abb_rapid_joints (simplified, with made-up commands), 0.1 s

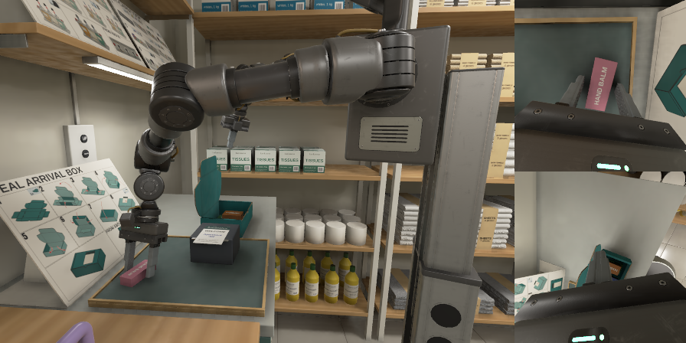R joints 113 18 -116 89 -69 3 25, 640 -187 298, 32 -7 -95, -67 -72 -17, 0. L joints 84 24 -126 65 -64 1 50, 585 372 30, -2 26 -97, 100 8 0, 56. Torso joints 867. Base. Camera 68 820 396, 40 -90 -18, -91 -40 1
T_ROB_R: MoveAbsJ [112.9,18.1,-116.0,89.0,-69.4,3.1,24.6], v10, fine, tool0;
T_ROB_R: g_MoveTo 0.0;
T_ROB_L: MoveAbsJ [84.4,24.1,-126.1,65.1,-64.2,0.6,49.9], v10, fine, tool0;
T_ROB_L: g_MoveTo 56.5;
Set_torso [866.8];
Set_base [0.0,0.0,0.0];

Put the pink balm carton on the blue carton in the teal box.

T_ROB_R: MoveAbsJ [112.8,18.1,-116.1,88.8,-69.4,3.1,24.4], v10, fine, tool0;
T_ROB_L: MoveAbsJ [84.4,24.0,-126.1,65.0,-64.1,0.6,49.9], v20, fine, tool0;
Set_base [-0.1,0.0,0.0];
